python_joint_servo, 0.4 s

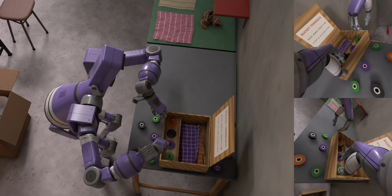R joints 125 74 -68 106 112 -76 -38, 495 -272 953, 13 -5 -99, 36 93 0, 25, tips 15 27 124, 21 67 125, 4 66 125, -12 67 122. L joints 130 20 -72 119 67 -91 67, 460 -65 949, 1 0 -100, -88 47 -1, 24, tips 15 -28 124, 21 -67 126, 4 -66 125, -12 -67 121. Torso joints 267. Base. Camera 524 -868 2583, -7 49 -87, 99 14 -1
right.servo_j([2.183, 1.293, -1.180, 1.846, 1.950, -1.332, -0.660])
right.gripper.move(0.025)
right.move_thumb(0.015, 0.027, 0.124)
right.move_index(0.021, 0.067, 0.125)
right.move_middle(0.004, 0.066, 0.125)
right.move_ring(-0.012, 0.067, 0.122)
left.servo_j([2.261, 0.357, -1.258, 2.071, 1.164, -1.596, 1.166])
left.gripper.move(0.024)
left.move_thumb(0.015, -0.028, 0.124)
left.move_index(0.021, -0.067, 0.126)
left.move_middle(0.004, -0.066, 0.125)
left.move_ring(-0.012, -0.067, 0.121)
torso.move(0.267)
base.move(0.000, 0.000, 0.000)

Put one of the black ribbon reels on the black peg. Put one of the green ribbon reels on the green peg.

right.servo_j([2.099, 1.385, -1.166, 1.920, 2.085, -1.353, -0.963])
right.move_index(0.021, 0.067, 0.126)
left.servo_j([2.201, 0.379, -1.265, 2.291, 1.161, -1.581, 1.204])
left.move_thumb(0.015, -0.027, 0.125)
